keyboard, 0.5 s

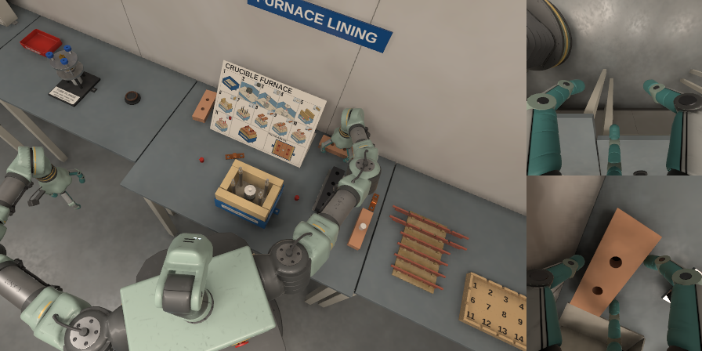R 376 1152 710, 3 100 8, -43 9 -90, 95, tips 0 -56 146, 48 28 147, -48 28 147. L -609 1072 451, 0 100 1, -100 0 -9, 94, tips 0 55 147, 48 -28 147, -48 -27 147. Base. Camera 1953, 5 89 45, 100 -6 0

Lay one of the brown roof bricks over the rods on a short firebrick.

R> d1 f1 w1 x36 thumb 0 26 0 index -14 -8 0 middle 14 -8 -1 L> w1
